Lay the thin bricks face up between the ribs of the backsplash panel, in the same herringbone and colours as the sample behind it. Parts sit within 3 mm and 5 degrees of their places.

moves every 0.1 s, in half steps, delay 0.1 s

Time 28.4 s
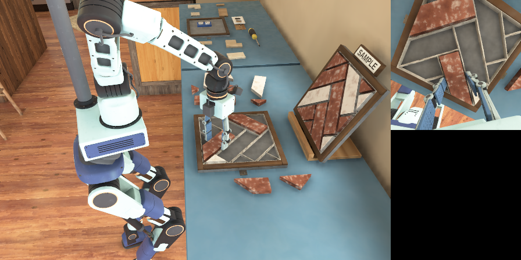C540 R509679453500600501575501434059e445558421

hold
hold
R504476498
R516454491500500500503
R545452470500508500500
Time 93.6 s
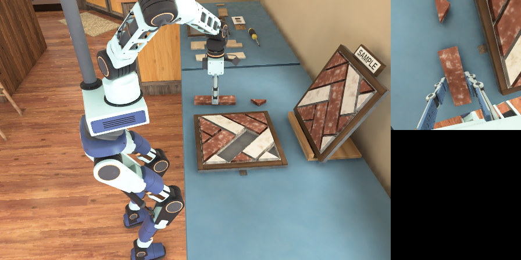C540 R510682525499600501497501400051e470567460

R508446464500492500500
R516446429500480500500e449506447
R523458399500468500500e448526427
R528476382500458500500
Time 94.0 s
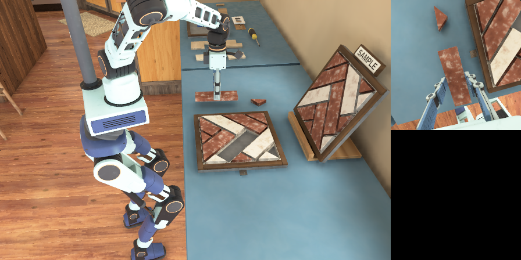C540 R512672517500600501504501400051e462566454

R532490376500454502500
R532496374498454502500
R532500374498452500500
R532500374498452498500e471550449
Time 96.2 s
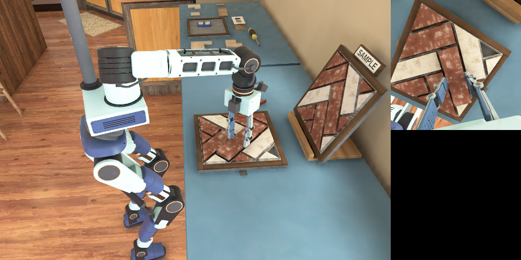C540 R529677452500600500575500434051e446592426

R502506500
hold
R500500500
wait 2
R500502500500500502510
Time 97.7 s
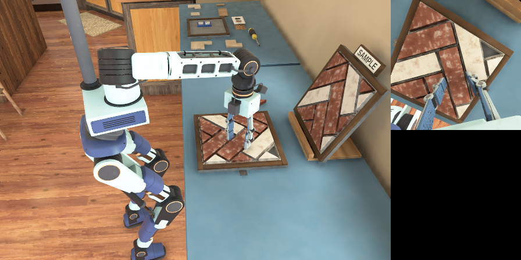C540 R529677453500600501575500434059e446592426

R532468584500524500500
R541480604500538500500e566474543
R544488610500546500500e575480548
R546496612500548500500
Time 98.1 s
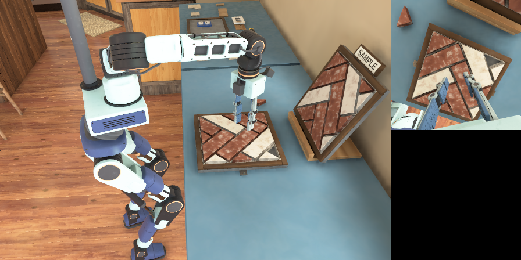C540 R535669469500600500562500422045e456586433

R546498614502550500500
R544500614502550498500
R544500612500550498500
R544504610500548498500
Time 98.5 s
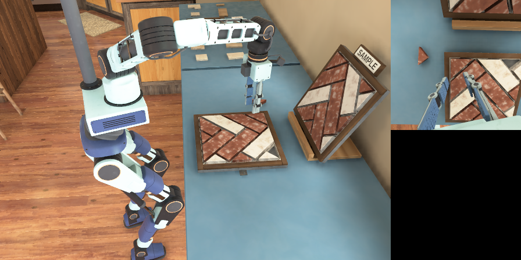C540 R545669493499600500530501405045e472582446

R539510600502544500500
R530518581502534500500e549516552
R525524563502524498500e538518538
R516524535500514498500e523514521
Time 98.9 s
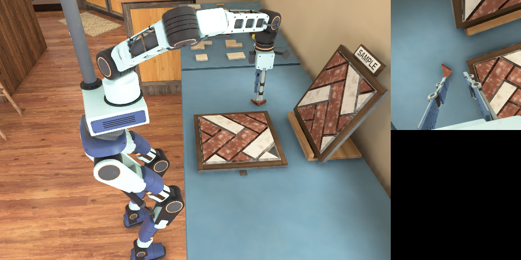C540 R554671514499600500499500400045e486583461

R507522516
R502514504
hold
hold
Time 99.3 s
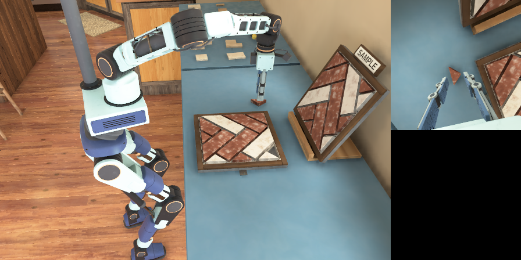C540 R556676519499600500492500400045e490586464

hold
hold
R498514500
R498526500500502500500
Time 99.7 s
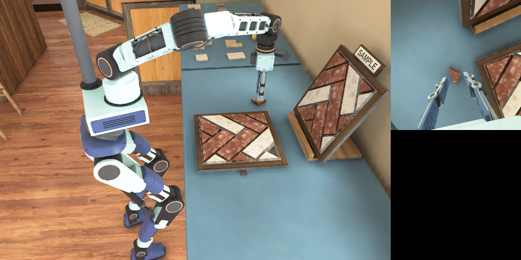C540 R556676519500600500492500400045e490586464

R498528498
R500524500
R500516500
R500508500
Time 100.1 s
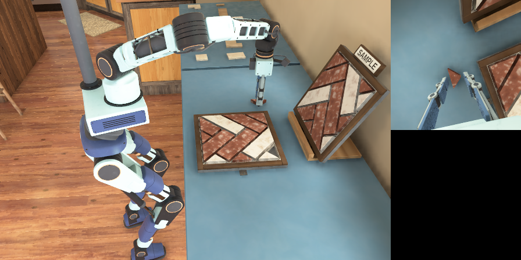C540 R555682519499600500492500400045e491588463

R500502500
hold
R500500500500500500476
hold
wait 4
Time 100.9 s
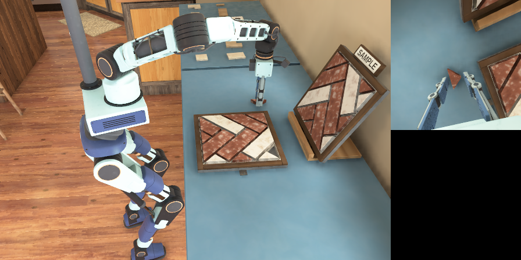C540 R555682519499600500492500400045e491588463

hold
hold
hold
hold
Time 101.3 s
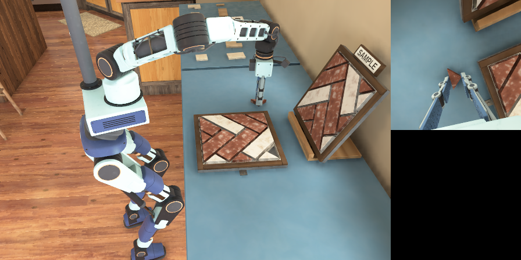C540 R555682519499600500492500400031e491588463

hold
hold
R500480498
R499460490502502500500
R500446460500516500500
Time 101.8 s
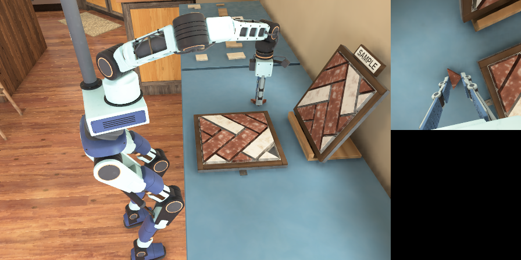C540 R555681519499600500492500400031e491587463

R500446424500532500500
R501458396500552500500
R500478380500568502500
R502492374500574502500
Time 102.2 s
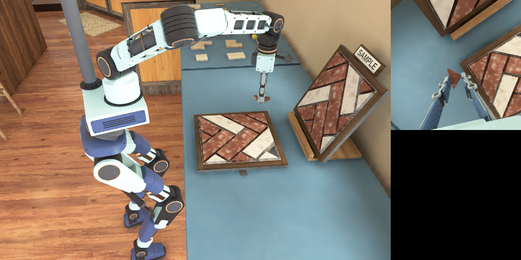C540 R555670504500600501469501405031e482581458

R503498372500574500500
R503498372500576500500
R501500372498576500500
R502502374498574500500
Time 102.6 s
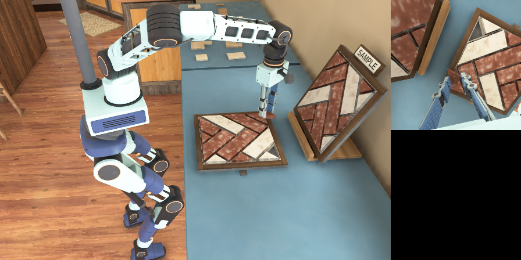C540 R556669477499600501423501436031e474579450

R502504380498570500500
R503508396498558500500
R502512418498542500500
R501516446498524500500
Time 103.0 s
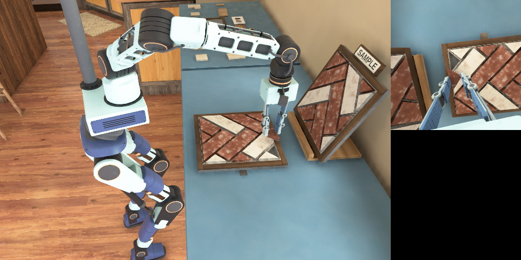C540 R556670451499600501402499483031e470580446

R500518470
R501510488
R500504498500500500500
R500500500
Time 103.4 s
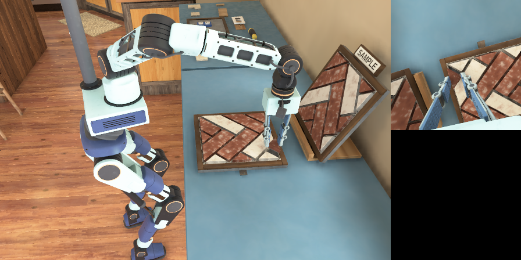C540 R556673443499600500400499493031e470582444

hold
hold
hold
R500512500
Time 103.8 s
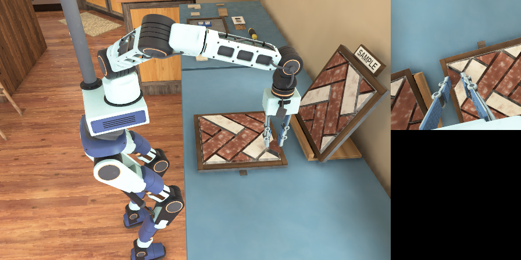C540 R556673443499600501400499494031e470582444

R498522498500502500500
R498522498
R500516498
R500512500
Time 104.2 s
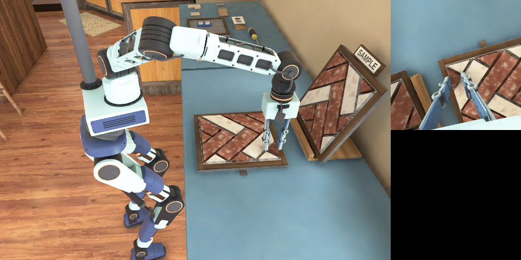C540 R555677443499600501400499494031e470584443

R500508500
R500504500
hold
hold
